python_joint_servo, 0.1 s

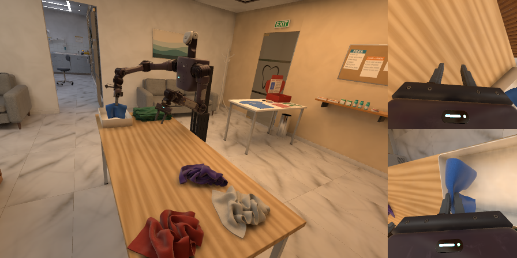R joints 82 36 -94 63 -58 15 123, 644 -180 973, 18 40 -90, -2 -91 -42, 8. L joints -10 -7 11 127 0 -96 36, 437 267 963, 35 -1 -94, 70 -66 27, 40. Torso joints 820. Base. Camera 931 1462 1423, -52 -77 -36, -85 52 11
right.servo_j([1.437, 0.637, -1.643, 1.106, -1.019, 0.254, 2.143])
right.gripper.move(0.008)
left.servo_j([-0.176, -0.128, 0.187, 2.213, -0.004, -1.671, 0.627])
left.gripper.move(0.040)
torso.move(0.820)
base.move(0.000, 0.000, 0.000)

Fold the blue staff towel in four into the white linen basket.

right.servo_j([1.375, 0.656, -1.628, 1.068, -0.959, 0.307, 2.098])
right.gripper.move(0.005)
left.servo_j([-0.176, -0.128, 0.187, 2.213, -0.004, -1.670, 0.626])
